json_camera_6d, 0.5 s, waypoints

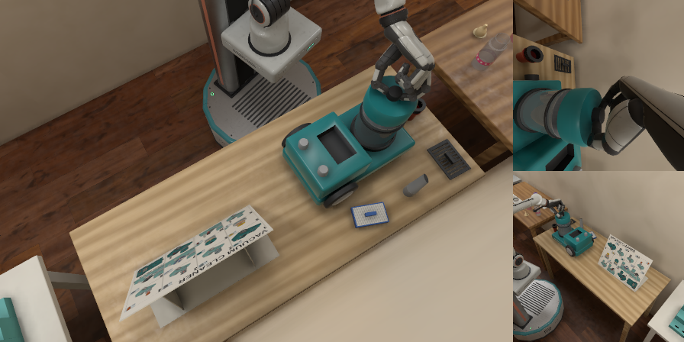R 366 -196 940, -24 81 53, 91 37 -17, 16, tips 24 41 154, 24 92 156, 9 64 89, -14 60 80, -31 59 73. Base. Camera 1133, -4 -34 -94
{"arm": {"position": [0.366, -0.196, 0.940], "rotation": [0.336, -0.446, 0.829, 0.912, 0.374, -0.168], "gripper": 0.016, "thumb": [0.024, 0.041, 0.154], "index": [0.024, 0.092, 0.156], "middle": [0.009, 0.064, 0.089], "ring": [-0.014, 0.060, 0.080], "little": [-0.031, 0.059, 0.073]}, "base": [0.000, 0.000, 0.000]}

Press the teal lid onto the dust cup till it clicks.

{"arm": {"position": [0.375, -0.189, 0.945], "rotation": [0.279, -0.473, 0.836, 0.912, 0.403, -0.076], "gripper": 0.001, "thumb": [0.026, 0.061, 0.146], "index": [0.028, 0.072, 0.146], "middle": [0.009, 0.064, 0.089], "ring": [-0.014, 0.060, 0.080], "little": [-0.030, 0.059, 0.073]}, "base": [0.000, 0.000, 0.000]}
